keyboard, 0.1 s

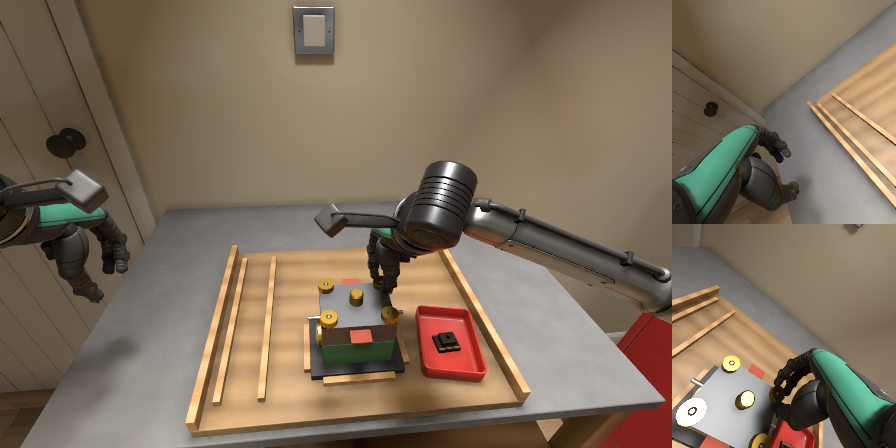R 76 352 366, 0 100 1, -8 -1 100, 14, tips 11 30 124, 25 62 126, 6 56 124, -10 42 56, -22 42 51. L -292 299 307, 0 100 0, 10 0 -100, 35, tips 15 -22 125, 24 -72 126, 7 -72 126, -10 -41 66, -21 -39 59. Base. Camera 485, 1 57 82, 100 -1 0

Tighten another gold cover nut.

R> z3 thumb 0 -1 0 middle 0 1 0
